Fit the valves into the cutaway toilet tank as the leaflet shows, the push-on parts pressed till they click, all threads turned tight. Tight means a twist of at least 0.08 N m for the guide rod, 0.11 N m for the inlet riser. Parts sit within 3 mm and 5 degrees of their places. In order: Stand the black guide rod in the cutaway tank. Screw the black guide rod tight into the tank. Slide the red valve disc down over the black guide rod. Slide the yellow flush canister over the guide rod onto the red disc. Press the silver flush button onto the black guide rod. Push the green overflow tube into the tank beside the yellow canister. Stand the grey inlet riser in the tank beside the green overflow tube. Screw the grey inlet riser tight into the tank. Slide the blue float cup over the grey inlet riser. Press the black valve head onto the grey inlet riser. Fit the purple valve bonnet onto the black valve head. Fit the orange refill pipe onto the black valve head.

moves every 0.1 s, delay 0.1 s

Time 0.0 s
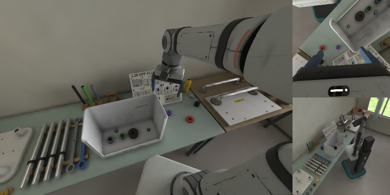C548 R523595343500600500406500533110e544517253 E519548

hold
R500498500
R500492500e500492500
R500484500e500484500
R500478500e500479500
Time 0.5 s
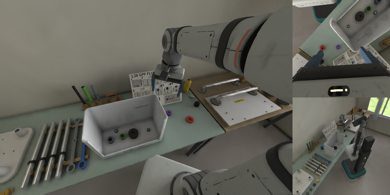C548 R523594343500600500406500533110e544518253 E519548

R500474500e500479499
R500475500e500479499
R500479500e500479500
R500479500e500479500
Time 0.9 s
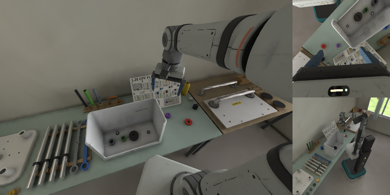C548 R523593343500600500406500533110e544517253 E519548

R500479500e500479500
R500479499e500479500
R500480500e500479500
R500479500e500479500
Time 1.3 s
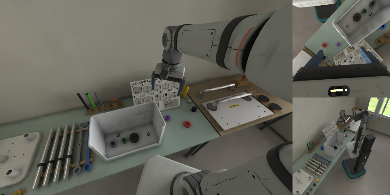C548 R523593343500600500406500533110e544517253 E519548

R500480500e500479500
R500485500e500479501
R500492500e500486501
hold
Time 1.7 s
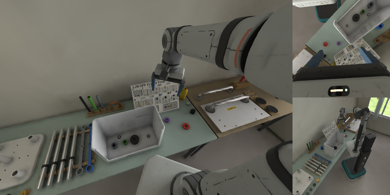C548 R523595343500600500406500533110e544517253 E519548

hold
hold
hold
hold
B497500500
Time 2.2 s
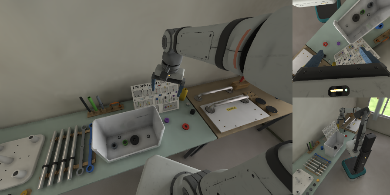C548 R523595343500600500406500533110e544517253 E519548

B491500500
B483500500
B475500500
B467500500
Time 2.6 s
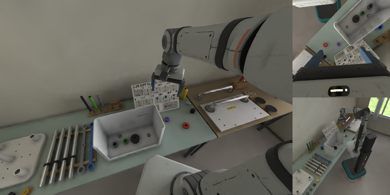C548 R523595343500600500406500533110e544517253 E519548

B461500500
B455500500
B450500500
R500500499 B447500500
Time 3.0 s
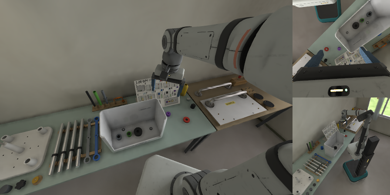C548 R523595343500600500406500533110e543517250 E519548

B445500500
B445500499
B446500499
B447500499
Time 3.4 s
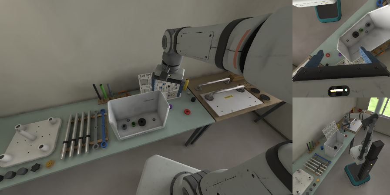C548 R523595343500600500406500533110e543517251 E519548

B450500499
B456500499
B462500499
B468500499
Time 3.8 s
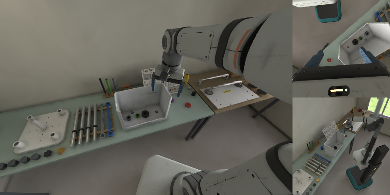C548 R523594343500600500406500533110e545517254 E519548

B475500499
B484500499
B492500499
B498500503
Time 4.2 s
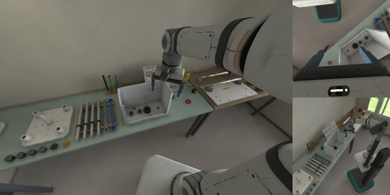C548 R523594343500600500406500533110e545517254 E519548

B500500512
B501500525
B501500541
R499500500 B501500556
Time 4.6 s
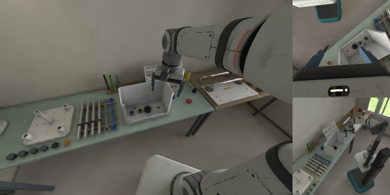C548 R523595343500600500406500533110e544517253 E519548

R499500500 B500501569
B501501580
R499499499 B501501590
B501501599
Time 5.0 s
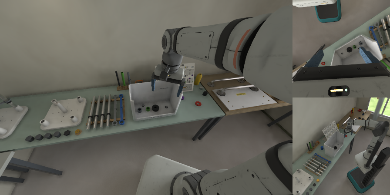C548 R523595343500600500406500533110e544517254 E519548

R499500500 B501501606
B502503611
R498501501500499500500 B503504613
B499500609
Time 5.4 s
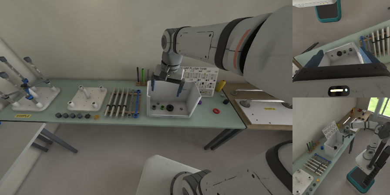C548 R523594343500600500406500533110e544517254 E519548

B500502609
B503506599
R496504509 B500502586
R504499498 B497499579
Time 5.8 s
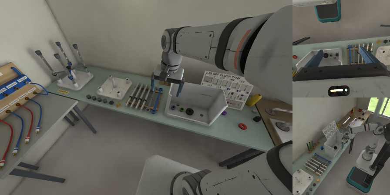C548 R523595342501600500405500532110e545517252 E519548

B499503572
B498504564
R499502503 B497501554
B498503546
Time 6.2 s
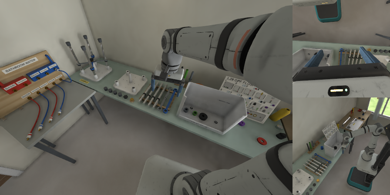C549 R523595342501600499405501532110e546517251 E519548

R500500501500501500500 B499504532
B499503519
R502499499 B504503510
R503499498 B512503501
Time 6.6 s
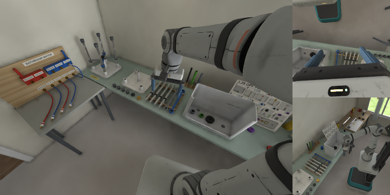C548 R523595343501600500406501533110e545517253 E519548

R500501503 B520503491
B528502481
B535501471
R501500501 B540500461
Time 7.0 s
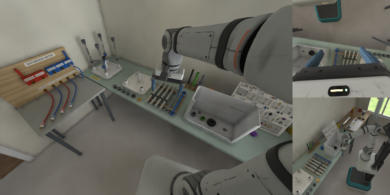C548 R523594343500600500406500533110e544517253 E519548

B545499455
B550498450
B553497448
B554496447
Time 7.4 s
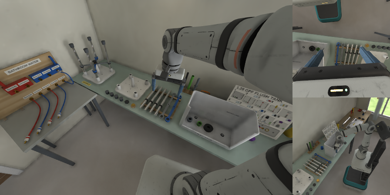C548 R524594343500600500406500533110e546517256 E519548

B553495448
B552494450
B549493454
B545493460
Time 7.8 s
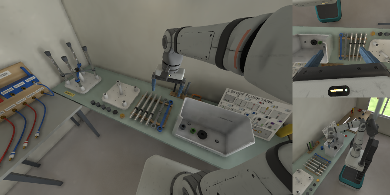C548 R524594343500600500406500533110e544517253 E519548

B539493469
B533492479
B525492488
R499500499 B518492499
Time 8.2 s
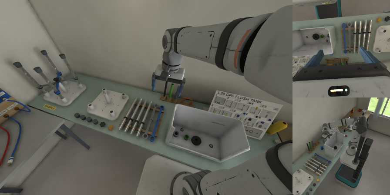C548 R524595343500600500406500533110e544517253 E519548

B510491505
hold
hold
hold
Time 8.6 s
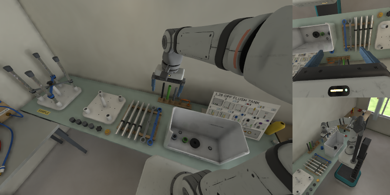C548 R523595343500600500406500533110e544517253 E519548

hold
hold
B500500500 E492500
E470498
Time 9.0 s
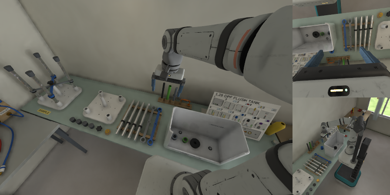C548 R523595343500600500406500533110e544517253 E519548

E437497
E404495
E379493
E368493
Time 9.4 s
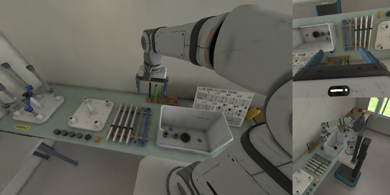C548 R500595345500600500401500513110e539517262 E507547

E373493
E394494
E427496
hold
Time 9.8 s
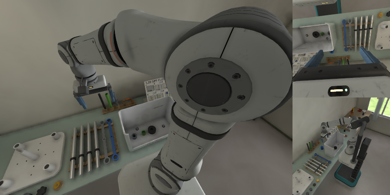C546 R441595330500600500408500460110e517518278 E476545

hold
hold
hold
hold
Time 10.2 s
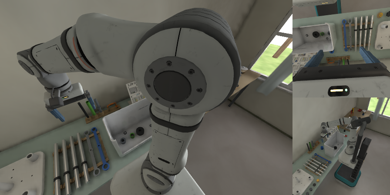C546 R428596321500600500414500448110e510518280 E468545

hold
R499500501500500500460
R495504506500500500460
R489508513500501500460
R481515522500501500460
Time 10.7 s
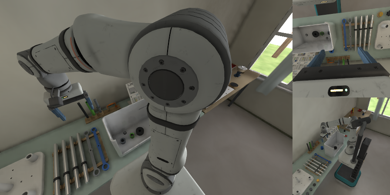C546 R425597323500600500414500449090e507518282 E468545

R475519529500501500460
R471522534500501500461
R470523535
R469523536
